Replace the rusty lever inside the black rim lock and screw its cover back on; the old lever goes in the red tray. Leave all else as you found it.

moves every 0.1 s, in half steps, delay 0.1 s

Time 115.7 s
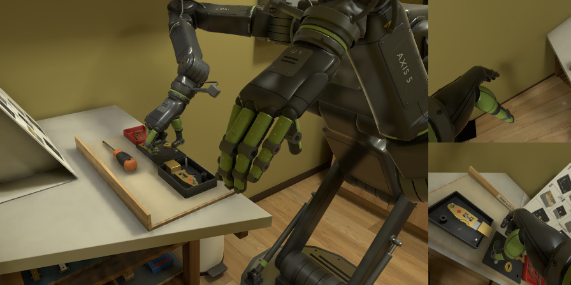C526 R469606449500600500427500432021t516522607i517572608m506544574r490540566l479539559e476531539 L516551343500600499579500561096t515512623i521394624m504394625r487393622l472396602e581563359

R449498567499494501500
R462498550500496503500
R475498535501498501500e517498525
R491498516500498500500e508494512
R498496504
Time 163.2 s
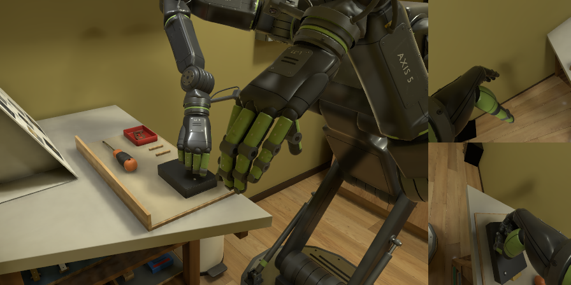C526 R495610428500600500503500400000t517537607i519556608m506544574r490540566l479540559e472518512 L516551343500600499579500561096t515512623i521394624m504394625r487393622l472396602e581562359

Rt501501497i501496497m500500499r500501499l500500499
Rm500500497r500501498l500500498
R501498504500502500500t501503498i501496498r500500497l500500497
R501498504500504500500t500503499i500495498m500500497r500500497e498516507
Rt500504499m500500497l500500498e496520514
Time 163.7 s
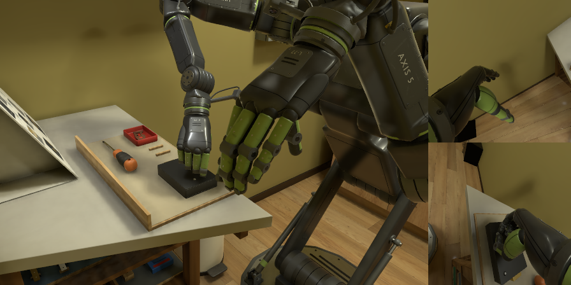C526 R495610428500600500502500400000t518536605i519555608m507544571r491540563l478540557e472518512 L516551343500600500579500561096t515512623i521394624m504394625r487393622l472396602e581562359

R503500506500520500500i501494497m500500497r499501498l500501498
R501502507500550500500t501505498m500500497r499501498l501501498
R500502508501570499500t501505498i502492496m500500497r500501498l501501498
R500502508501576499500t501506497r500501498l500500498
R501502507501578501500i501491495m500501498r500501498l500500498
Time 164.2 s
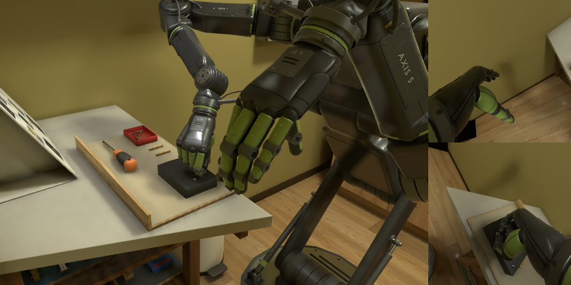C526 R495609428501600500463500407000t518537606i520556608m507544567r490541560l479541554e471529516 L516551343500600500579500561096t515512623i521394624m504394625r487393622l472396602e581562359

R502502509500578500500t501507496i501490494m500501498r500501498
R504502507500578500500m500501498r500501498l500501498e504518429
R504502507503578500500m500500498r500501498
R505502506503578500500t500508496
R505502503500578500500
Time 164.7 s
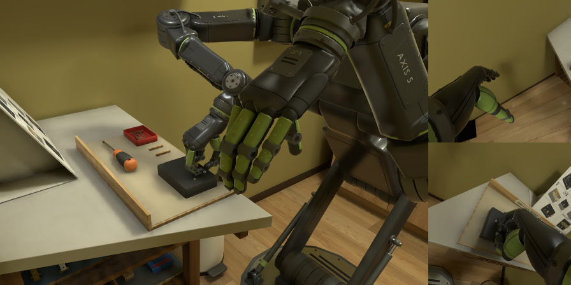C526 R495609429500600500410500456000t518537606i523555608m507545564r490543557l478542551e471537501 L516551343500600499579500561096t515512623i521394624m504394625r487393622l472396602e581562359

R505502503500578500500e518514430
R505502503501578499500e521484425
R505500503503560500500e518466439
R503500503501530501500t504508496r500500499e512476465
R503500503500510500500t502504498i498494496
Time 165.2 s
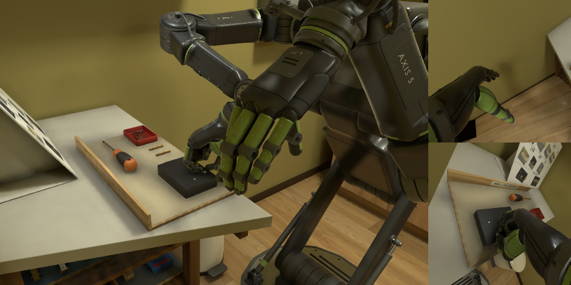C526 R496609429500600500401500517000t516537605i523555608m507545563r490543557l478542551e476536483 L516551343500600500579500561096t515512623i521394624m504394625r487393622l472396602e581562359

R503500503500500500500t501500500i500499500r500500501
R500500503500476500500t500498500i501502500r500500501
R499500501500440500500t499496500i501504500e487472533
R497500500500414500500t499496500i501504500
R497498500499406501500t500499500i500504500m500500502r500499501l500499501
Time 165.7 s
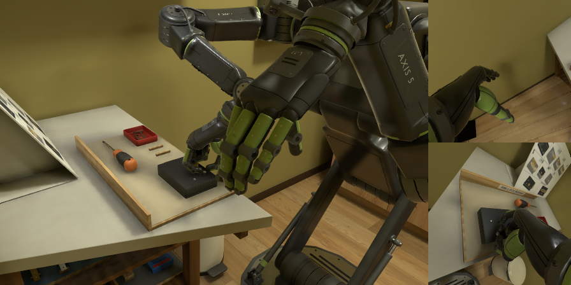C526 R495610429500600500401500489002t516534605i523558608m507545563r490543557l478542551e475533485 L516551343500600500579500561096t515512623i521394624m504394625r487393622l472396602e581562359

R499496499497406500500t501500501i498503500m500499505r500500503l500500503
R499496499497408500500i497502500m500498507r500500504l500499503e487468581
R499496499497406500500i496501500m500499507r500499504l501498506e491486589
R499496499499406499500i498500500m500500505e495512590
R497498497497406500500t501500500i498500500m500501503r500500502l500500503
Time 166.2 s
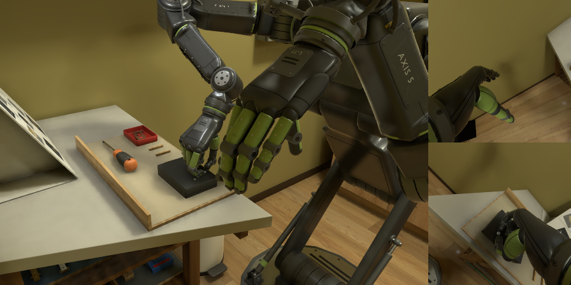C526 R495610429500600501446501416003t517534606i520561608m507543571r490542562l478539556e471525505 L516551343500600500579500561096t515512623i521394624m504394625r487393622l472396602e581562359

R502498496497406500500m500501502r500500502l500500502
R500494494497428500500
R499494496497468500500r500500502
R500496497497492500500r500500502
Rr500499501
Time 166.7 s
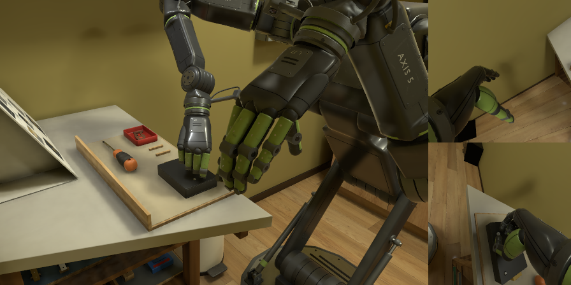C526 R495610428500600500503500400004t518533606i518561608m507544574r490541564l478539559e472517512 L516551343500600500579500561096t515512623i521394624m504394625r487393622l472396602e581562359

Rr500499501
Rt500504500i500495500
R500500500
Ri500495500
Rt500499500i501495500
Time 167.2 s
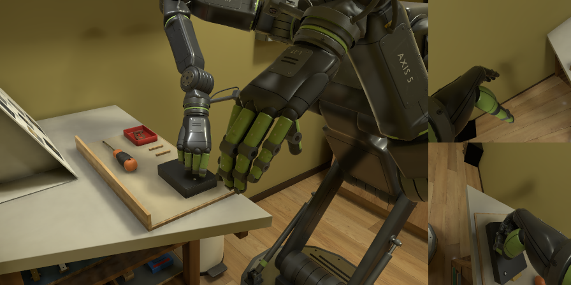C526 R495610428500600499503499400000t518536606i518557608m507544574r490540566l478539559e472518512 L516551343500600499579500561096t515512623i521394624m504394625r487393622l472396602e581562359

R501498501501502501500t500497500i501495500
Rt500499499i500498499e499510501
R503500503500502500500t500502498i500497497m500500498r500500499l501500499
R501500504500504500500m500500497r500500497l501500498e497518511
R503500506501520499500t501504499i501496498m500500497l501500497e495542521
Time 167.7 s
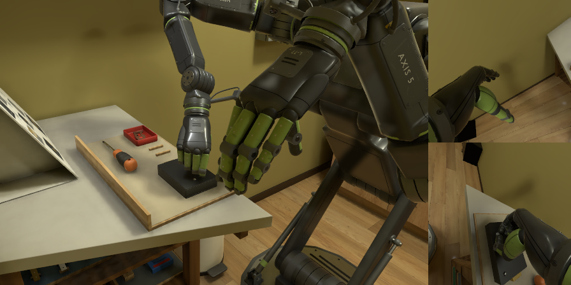C526 R495610428500600500501500400000t518536605i519554608m507544573r490540565l479539559e472519513 L516551343500600500579500561096t515512623i521394624m504394625r487393622l472396602e581562359

R501502507501550499500i501495498m500500497r500500497
R500502508500570500500t501504499m500500497l500501498
R502502509500578500500t501505498i501494497m500500497r499501498l500501498
R501502507500578500500i501493497m500500497r499501498
R503502506501578499500t500506497i501492496r500501498l500501498e501522441
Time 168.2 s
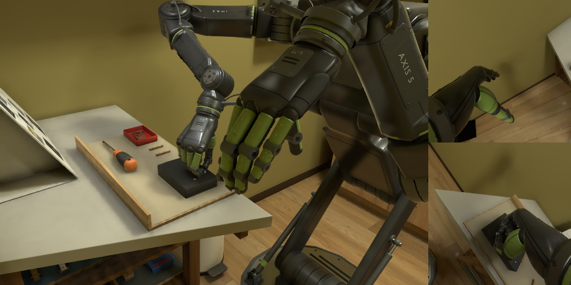C526 R495610428500600500450500414000t518536606i519555608m507544568r490541561l479540555e471532515 L516551343500600499579500561096t515512623i521394624m504394625r487393622l472396602e581562359

R504502507503578500500m500500498r500501498
R503502506501578501500t500507496i502492496m500500498r500501498l500501498e509518423
R504502504501578501500t500508495i502491495m500500498r500501498
R505502506503578500500
R505502503501576499500t501509495m500501498r500501498l500500498e519522432
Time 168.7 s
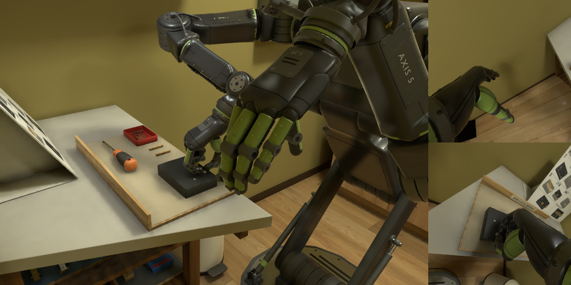C526 R495609429500600499405500469000t517536606i520554608m507544565r490542558l478541553e472538497 L516551343500600499579500561096t515512623i521394624m504394625r487393622l472396602e581562359

R505502503501576499500e521496430
R505500503501560501500e517478441
R504500502501532501500e512476462
Rt501505498i500496498
Rt501500500i500499500e502484493
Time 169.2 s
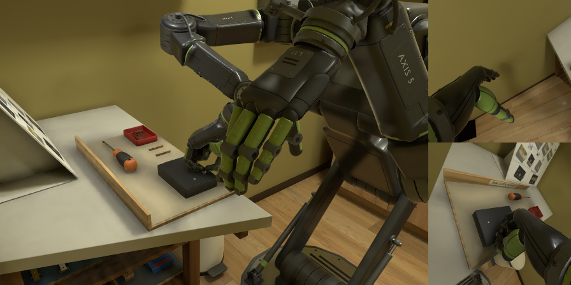C526 R496609430500600500402500519000t517536606i520554608m507545563r490543556l478541551e476537482 L516551343500600500579500561096t515512623i521394624m504394625r487393622l472396602e581562359

R500500500500476500500t500498500i500502500
R499500499500440500500t500495501i500504500
R499500501500414500500
R497498500497406500500t500499500
R497496500497406500500i499503500m500499505r500498503l501498502e484466576
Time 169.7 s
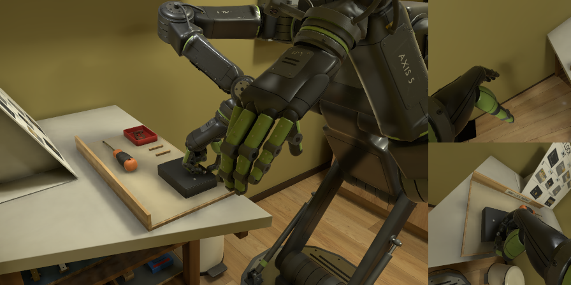C526 R495610429500600501404500471005t517531607i520558607m507545563r490543556l478541551e474531488 L516551343500600500579500561096t515512623i521394624m504394625r487393622l472396602e581562359

R497496500497408500500
R499496499499406499500m500499505r500498503l500499505e491490589
R499496499500406500500i499501500m499499505r500498503l500500504e492516596
R499498499497406500500m499500505r500498503l500499503
R500498497496406498500m500500504r500500502l501499503
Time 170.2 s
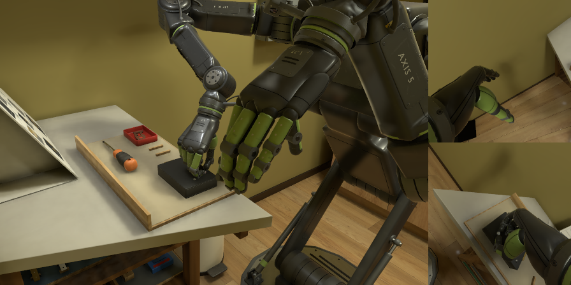C526 R495610429500600502462502408004t517533606i519561607m506543571r490540561l478539556e471527510 L516551343500600500579500561096t515512623i521394624m504394625r487393622l472396602e581562359

R500496494497428500500r500500502l500500502
R500494494497466500500m500500501r500500502l500500502
Rr500500502
Rm500500501r500500502
R500498503t500505500i500495500m500500501r500501502l501500501
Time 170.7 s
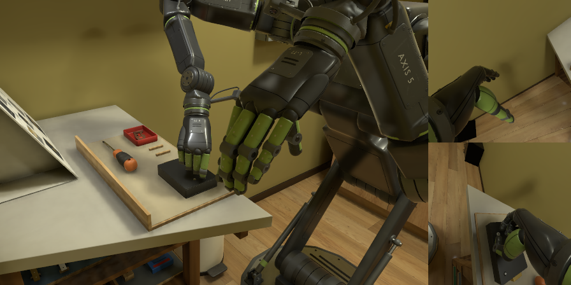C526 R495610428500600500503500400004t517533606i518561607m506543573r490539564l478539559e472518512 L516551343500600500579500561096t515512623i521394624m504394625r487393622l472396602e581562359

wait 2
Ri500495500
Rt500496500i500499500
Rt501500499i501497498m500500499r500500499l500501499
Rm500500497r500500497l500500498
Rt501503499i501496498l500500498
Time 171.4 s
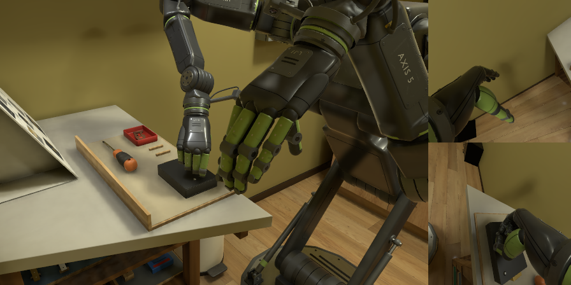C526 R495610428500600500503500400000t518535606i519556608m506543574r490540566l479539559e472518512 L516551343500600500579500561096t515512623i521394624m504394625r487393622l472396602e581562359

Rt500502499m500500497r500500497l500500498
Rt500503499m500500497l500501498
Rt500504498i500495498m500500497r500500497l500500498e498512504
R501500501500502500500i501494498m500500497l500501498
R500500503500504500500t500505497i501494497m500500497r499501498l500501498
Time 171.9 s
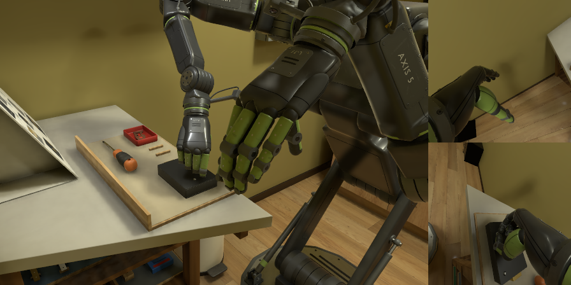C526 R495610428500600500503500400000t518537606i519555607m506543569r491540562l479540556e472519513 L516551343500600500579500561096t515512623i521394624m504394625r487393622l472396602e581562359

Rt500506497i501493497r499501498l501501498e498518507
R501502504500520500500t500507497i501493496m500501498l500501498
R501502507500550500500t501508496i502492496m500501498r500501498l500501498
R500502508500570500500
R500502508500578500500t502508496i502491495m500501498r500501498l500500498
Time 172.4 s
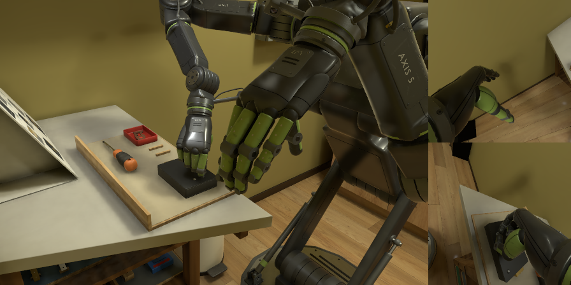C526 R495610428500600500484500401000t517537606i519555608m506544565r490541558l478541553e471527516 L516551343500600500579500561096t515512623i521394624m504394625r487393622l472396602e581562359

R501502507501578501500
R503502506503578500500e499526442
R504502504501578499500
R504502504500578500500r500501499l500501500e510524424
R504502504501578501500
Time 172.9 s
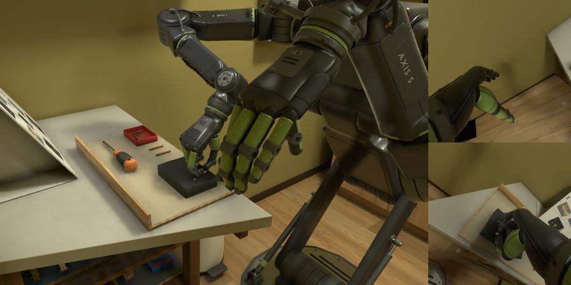C526 R495609429501600500422501437000t518537606i522555608m506545563r490542557l478541551e471537505 L516551343500600499579500561096t515512623i521394624m504394625r487393622l472396602e581562359

R504502504501578501500
R505502503500578500500e518514430
R505502503501576499500e520480426
R504500502503560500500e519466435
R503500500501532501500e512474462
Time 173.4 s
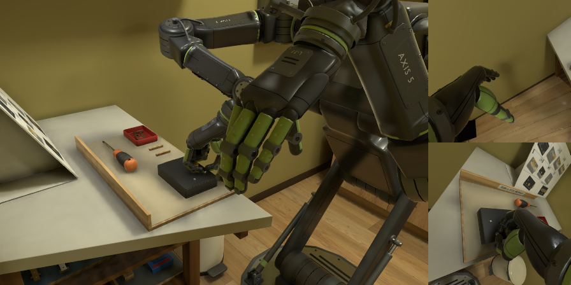C526 R496609430501600500400501505000t518536606i522555608m506545563r490543556l478542551e475540486 L516551343500600499579500561096t515512623i521394624m504394625r487393622l472396602e581562359

Rt501505498i499495497
Rt501500500i500499500e502486493
R500500500500478500500t500498500i500502500
R497500500500440500500t500496501i501504500e488464529
R497500500497414500500t500496501
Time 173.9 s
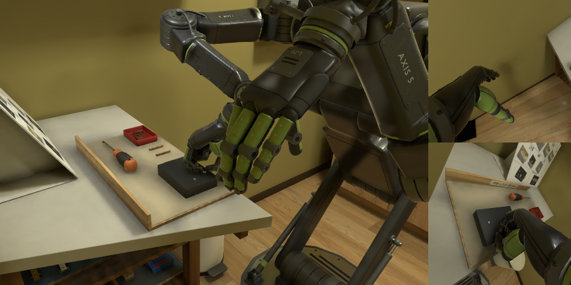C526 R496610429500600500401500512000t518536606i522555608m506545563r490543556l478542551e476534482 L516551343500600500579500561096t515512623i521394624m504394625r487393622l472396602e581562359

R497498500497406500500t500497500i500504500m500500501r500500501
R499498501499406501500t500500499i498503500m500499505r500498504l501498503
R497496500499406501500l500499503
R499496499499408499500t500501500m500499505r500499504l500499502e489488590
R500496497499406499500i499500500m500499504r500499504l500500502e492514596
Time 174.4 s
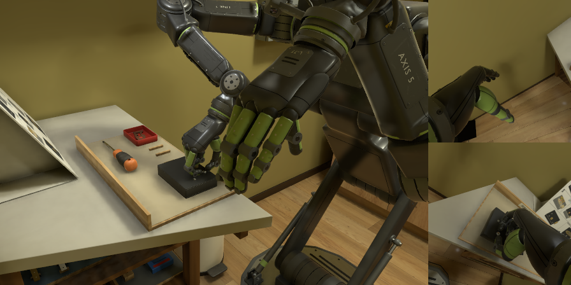C526 R495610429500600501426500433005t518533606i520561608m506544567r490541559l478541553e472525500 L516551343500600500579500561096t515512623i521394624m504394625r487393622l472396602e581562359

R499496499497406500500i499500500m500499504r500499504
R500498497497406500500i499500500m500500503
R500496494497428500500i499500500m500500502r500500502l500500502
R500494494497466500500i499500501m500500502r500500502
hold
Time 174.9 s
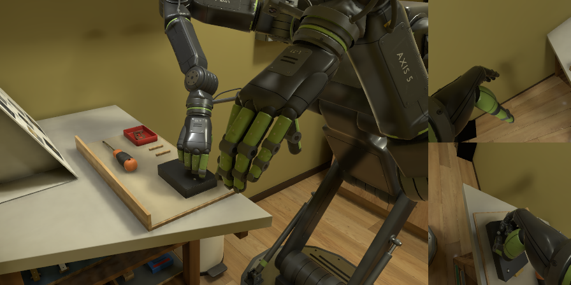C526 R495610429500600501499501400004t518533606i519561607m506543573r490540564l478541556e472519512 L516551343500600499579500561096t515512623i521394624m504394625r487393622l472396602e581562359

Rl501500501
R500498503r500500501l501499503
Rl500500501
Rt500505500i500495500l500499502
hold
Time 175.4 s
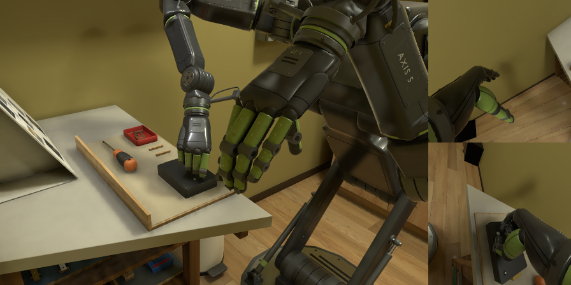C526 R495610428500600500503500400004t518533606i518561608m506543574r490540566l478540559e472517511 L516551343500600499579500561096t515512623i521394624m504394625r487393622l472396602e581562359

R501500501499500499500i501495500l501499501e498512507
Rt500499500i501494499
Rt500497500i500499499
Rt500500498i500496497m500500499r500500499l500500499
R503500503501502501500m500500498r500500497l500500498e498514504
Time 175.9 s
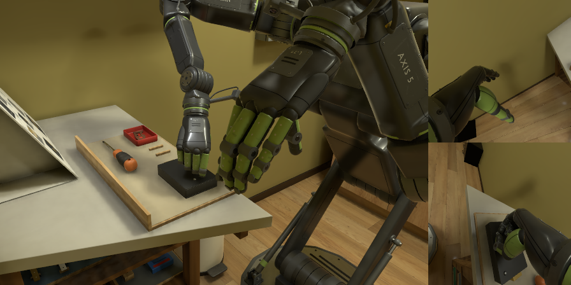C526 R495610428501600500503500400000t518536606i519556609m507543574r490540566l479539560e472519513 L516551343500600499579500561096t515512623i521394624m504394625r487393622l472396602e581562359

R503500503500504500500t500503499i501496498m500500497l500500497e497520511
R504500504500508500500t500503499i501495498m500500497r500500497e496528514
R503500506500534500500m500500497r500501498l501501498e496554520
R502500509501562499500t501504498i501494497m500500497r500501498l501501498
R502500509501576499500t501505498i501493497m500500497r500501498l500501498
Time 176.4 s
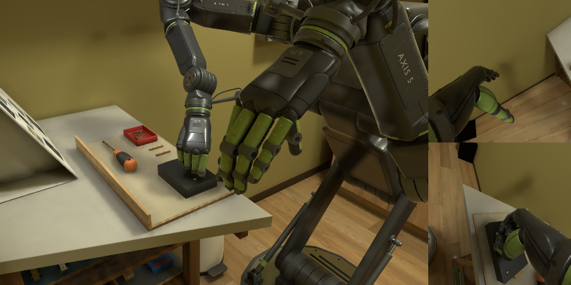C526 R495610428500600500490500400000t517537605i519555608m507543570r490540562l479539556e471526516 L516551343500600500579500561096t515512623i521394624m504394625r487393622l472396602e581562359

R501502507501578501500i501492496m500500497r500500497l500500498
R503502506501578501500t501505498r500501497l500500498
R504502507500578500500t501506497i502492496m500501498l500501498e504520432
R505502506500578500500t501507496i502491495m500501498r499501498e506514425
R504502504501578501500t501508496m500501498l500501498
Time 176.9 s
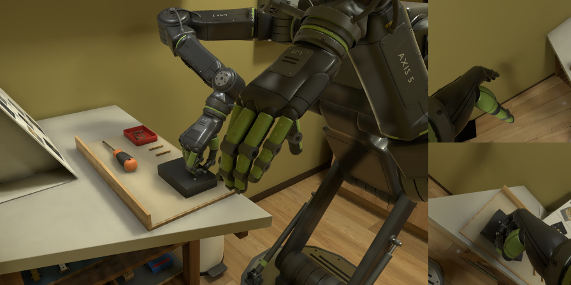C526 R495610429501600499427500432000t518537605i519555608m507544566r490541559l479541553e471536507 L516551343500600499579500561096t515512623i521394624m504394625r487393622l472396602e581562359

R504500504503578500500m500501498r500501498
R505500503501578499500
R505500503501578499500e521498425
R506500500501572501500e521468422
R504500502501546501500e516468448
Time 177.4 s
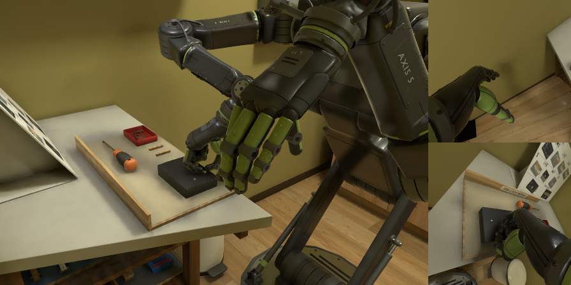C526 R495610430501600499400501499000t518536606i520555608m507545563r490542556l478541551e474541488 L516551343500600499579500561096t515512623i521394624m504394625r487393622l472396602e581562359

R503500500t501506497i500493496
Rt500502499i500498499
R501500501500492500500t500499500i500501500
R499500501500460500500t500496501i500503500e490480522
R497500500500424500500t500495501i500504500
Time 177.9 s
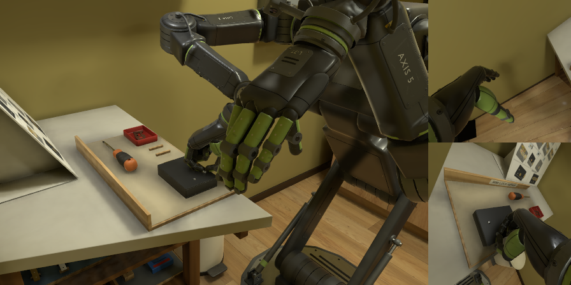C526 R496610430500600500401500517000t517536605i519555608m507545563r490542556l478541551e476536482 L516551343500600499579500561096t515512623i521394624m504394625r487393622l472396602e581562359

R497498500499408501500t500496500
R497498500497406500500t500500499
R499498499497408500500e484464578
R499498499497408500500i501501501
R500498497499406499500e492498590
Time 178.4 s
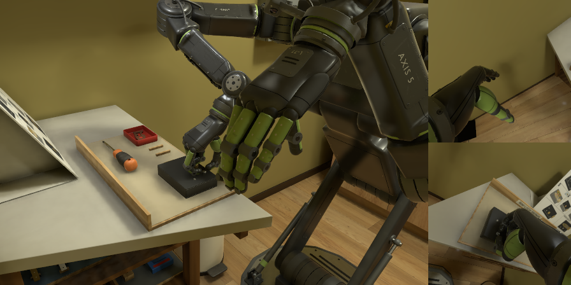C526 R495610429500600500420500440004t517533605i519558607m507545563r490542556l478541551e472527499 L516551343500600500579500561096t515512623i521394624m504394625r487393622l472396602e581562359

R499498499500406500500e495508585
R501498499497406500500
R502498496497414500500e507438499
R500498494497448500500
R500496497497482500500
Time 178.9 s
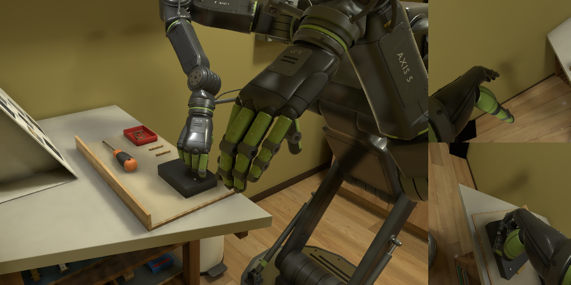C526 R495610429500600501495501400004t517533605i520559608m507545563r490542556l478541551e472520513 L516551344500600499579500561096t515512623i521394624m504394625r487393622l472396602e581562359

R501498501t500500501i499502500m500499504r500498502l500498502
Rt501504501i499495500m499498511r500498510l501498508
hold
hold
Rt500503500i500500499l500500502
